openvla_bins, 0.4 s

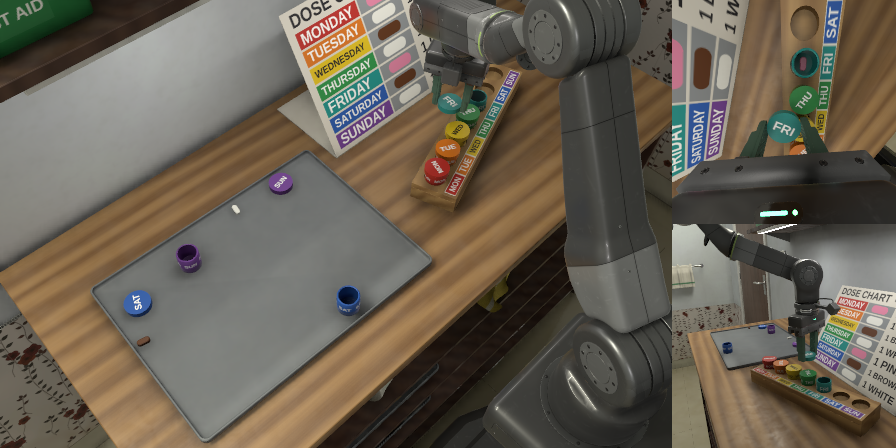R 222 -239 1282, 1 59 81, 92 32 -24, 46. Base. Camera 1856, -2 -58 -81

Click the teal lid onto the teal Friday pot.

171 100 154 129 136 137 83 128 128 128
